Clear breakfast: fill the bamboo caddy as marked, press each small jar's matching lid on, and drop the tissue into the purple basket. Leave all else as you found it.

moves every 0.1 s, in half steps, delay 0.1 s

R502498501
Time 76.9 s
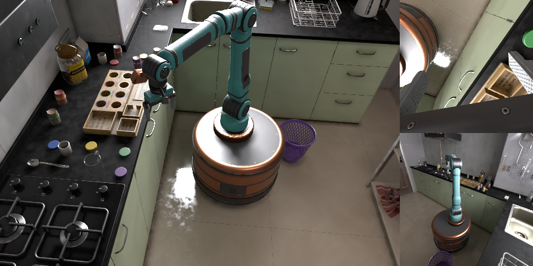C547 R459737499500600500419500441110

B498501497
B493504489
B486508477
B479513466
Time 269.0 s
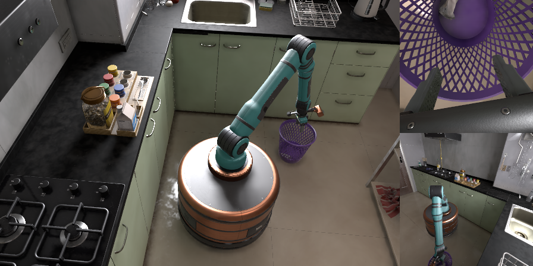C547 R682912650514599502485500599070

R485452497500500507500
R467422495500500512500
R446400491497500515500
R432394491497500515500
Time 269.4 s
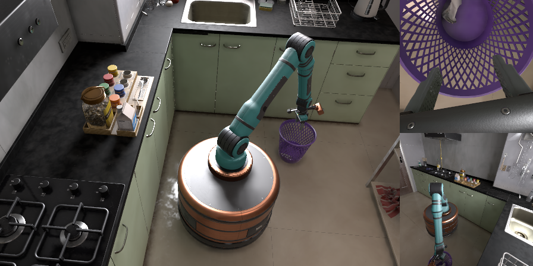C547 R678904650509600502485500599070

R427402488497500515500
R437424490498500513500
R451446492
R470470495498500506500
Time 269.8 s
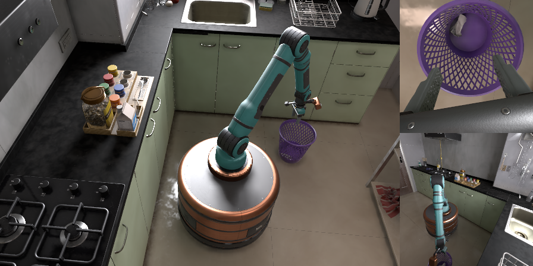C547 R667889648502600500486500599070

hold
hold
R498496499
hold
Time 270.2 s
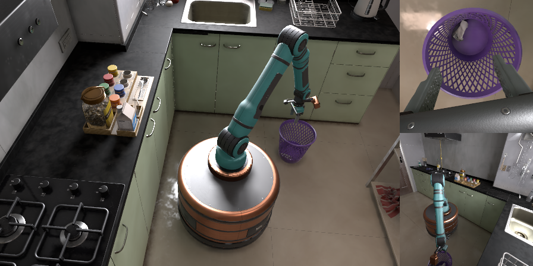C547 R665887648500600500485500599070

R500496500
hold
hold
hold
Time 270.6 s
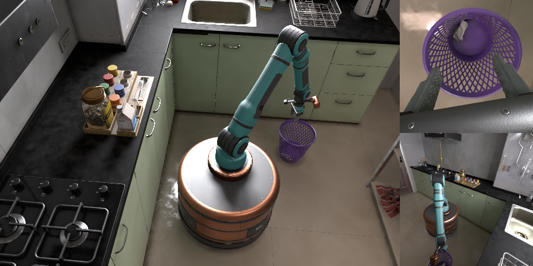C547 R665887648500600500485500599070

hold
hold
hold
hold
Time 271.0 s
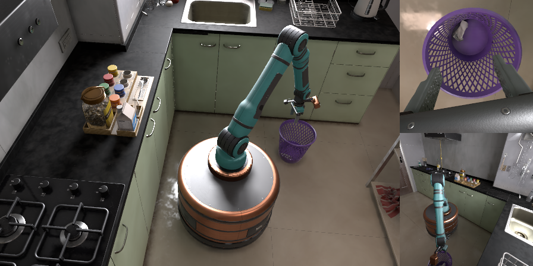C547 R665887648500600500485500599070

done
